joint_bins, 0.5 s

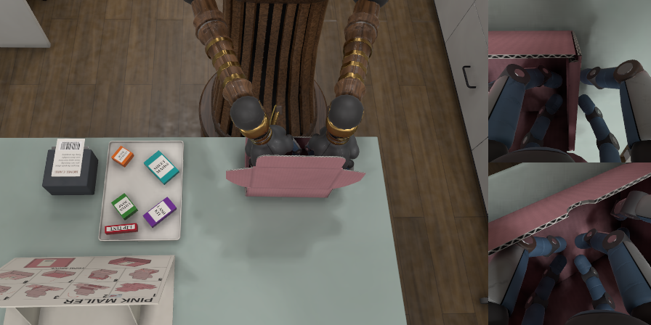R joints -74 -3 56 96 22 -79 -8, 548 -8 865, 14 40 -91, 88 37 30, 25, tips 0 -20 177, 25 0 179, 0 25 179, -22 2 178. L joints -35 0 19 98 -4 -93 -30, 551 116 867, 11 3 -99, -69 72 -5, 41, tips 0 33 176, 27 -2 174, 2 -27 175, -30 2 175. Torso joints 599. Base. Camera 1035 -171 2040, -40 4 -92, 2 100 4

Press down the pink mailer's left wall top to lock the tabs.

128 128 128 128 128 128 128 53 128 125 128 128 128 128 128 128 128 125 126 128 131 128 129 141 134 116 123 74 128 126 127 131 128 129 128 126 129 129 129 128 128 128 128 128
